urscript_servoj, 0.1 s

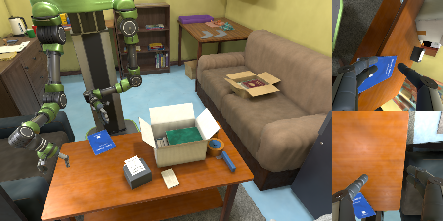R joints 21 29 73 41 -108 87, 612 -349 140, 0 0 -100, -12 -99 0, 86, tips 0 -53 146, 12 50 147, -12 50 147. L joints -91 -7 91 -84 -109 -81, 273 -48 91, 69 21 -69, 65 24 72, 43, tips 0 31 146, 12 -29 147, -12 -29 146. Torso joints 460. Base. Camera 1460 -109 956, -75 32 -58, 40 92 -2
servoj([0.3618, 0.5074, 1.2670, 0.7138, -1.8776, 1.5215]) # right
rq_move(82) # right
set_thumb([0.000, -0.053, 0.146]) # right
set_index([0.012, 0.050, 0.147]) # right
set_middle([-0.012, 0.050, 0.147]) # right
servoj([-1.5959, -0.1152, 1.5908, -1.4678, -1.9046, -1.4162]) # left
rq_move(168) # left
set_thumb([0.000, 0.031, 0.146]) # left
set_index([0.012, -0.029, 0.147]) # left
set_middle([-0.012, -0.029, 0.146]) # left
set_torso([0.460])
set_base([0.000, 0.000, 0.0000])

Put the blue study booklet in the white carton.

servoj([0.3613, 0.5065, 1.2679, 0.7122, -1.8757, 1.5202]) # right
rq_move(81) # right
set_thumb([0.000, -0.052, 0.146]) # right
set_index([0.012, 0.051, 0.147]) # right
servoj([-1.7205, 0.0330, 1.2678, -1.4458, -1.9048, -1.2648]) # left
set_thumb([0.000, 0.030, 0.146]) # left
set_index([0.012, -0.030, 0.147]) # left
set_middle([-0.012, -0.029, 0.147]) # left
set_base([0.000, 0.000, -0.0001])
